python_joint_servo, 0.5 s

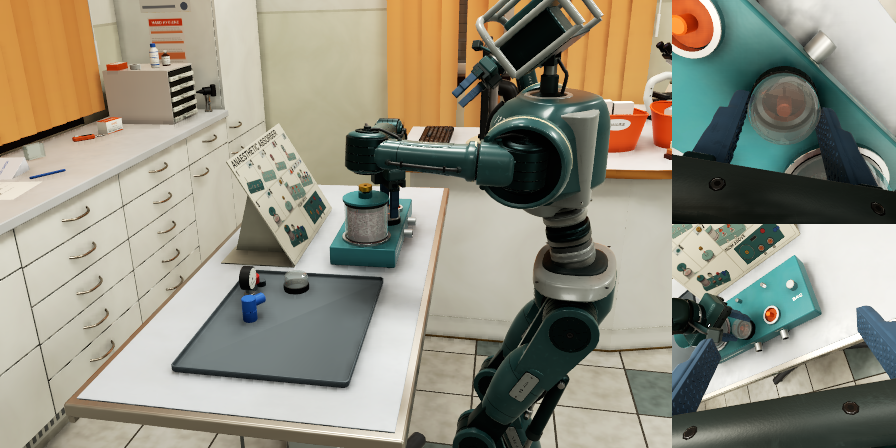R joints 19 68 50 140 -71 107 57, 286 -315 333, 67 32 -67, 4 -92 -39, 110. L joints 93 9 -95 94 -87 85 -56, 407 -40 87, 0 0 -100, -63 78 0, 55. Torso joints 424. Base. Camera -91 1487 659, 37 -86 -35, -93 -38 -4
right.servo_j([0.332, 1.190, 0.871, 2.441, -1.235, 1.872, 1.003])
right.gripper.move(0.110)
left.servo_j([1.625, 0.152, -1.662, 1.637, -1.526, 1.483, -0.983])
left.gripper.move(0.055)
torso.move(0.424)
base.move(0.000, 0.000, 0.000)

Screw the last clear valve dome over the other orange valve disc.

right.servo_j([0.332, 1.189, 0.872, 2.441, -1.234, 1.873, 1.003])
left.servo_j([1.644, 0.150, -1.644, 1.629, -1.498, 1.507, -0.992])
left.gripper.move(0.063)
